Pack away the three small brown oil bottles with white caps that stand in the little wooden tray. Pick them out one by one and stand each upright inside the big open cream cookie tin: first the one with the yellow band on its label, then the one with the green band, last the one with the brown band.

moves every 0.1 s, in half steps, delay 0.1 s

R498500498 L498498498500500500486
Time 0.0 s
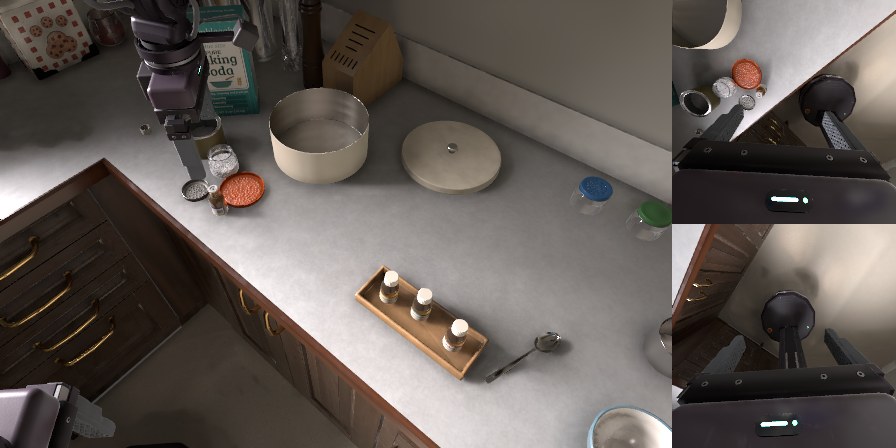C553 R450596255500600500507500400110e427502181 L451605364500600500506500400110e376518357

L512502490500502494500
L536508480500502488472
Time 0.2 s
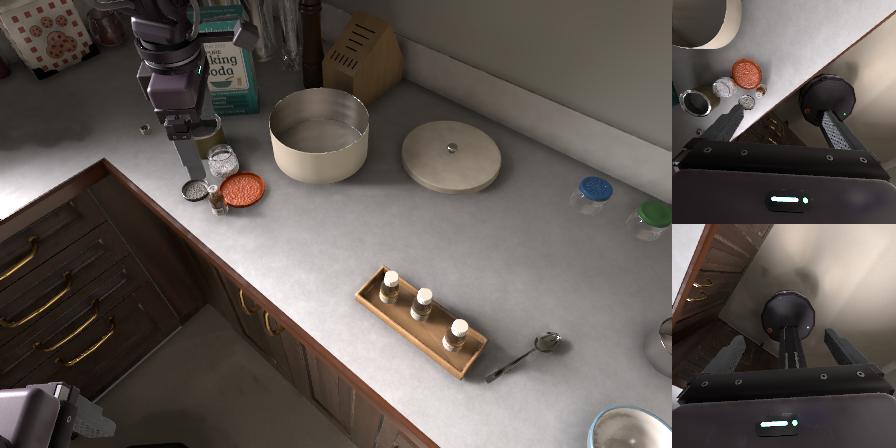C553 R450596255500600500507500400110e427502181 L451605364500600500506500400110e377518357

L560514468500504482500
R498498496 L580520460500506478460
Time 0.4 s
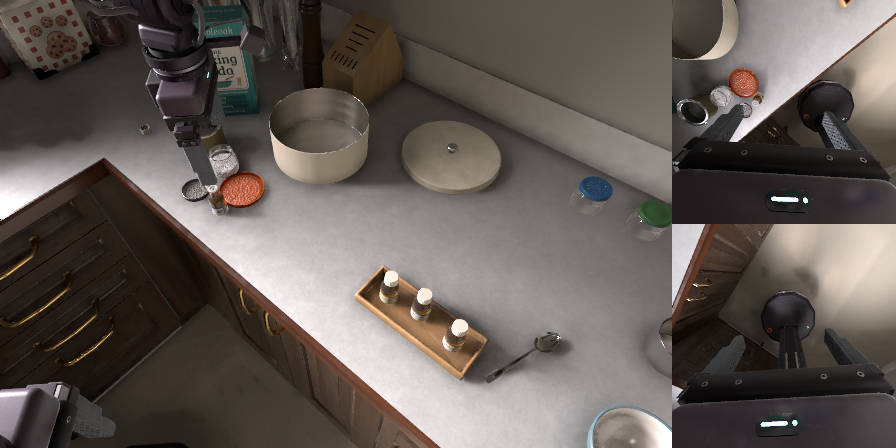C553 R450596255500600500507500400110e427502181 L456606361506600500504500400108e377520359

L590522456500506474468
L592522454498506472469e542522520
